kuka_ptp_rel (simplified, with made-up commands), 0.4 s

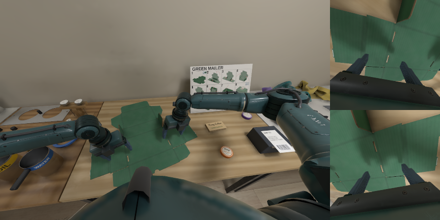R joints 77 39 -95 102 84 -71 -129, 433 -114 53, -4 18 -98, 20 -96 -18, 90. L joints 77 51 -99 120 75 -67 -97, 376 147 54, 4 -19 -98, 21 -96 20, 90. Torso joints 401. Base. Head -10 43. Camera 111 -15 534, 72 -13 -68, -18 -98 0

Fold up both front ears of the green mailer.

R: PTP_REL {A1 -0.98, A2 4.48, A3 -6.74, A4 13.87, A5 -11.45, A6 -1.65, A7 12.68}
L: PTP_REL {A1 -3.47, A2 -3.20, A3 -5.05, A4 9.03, A5 -10.12, A6 -7.36, A7 14.48}
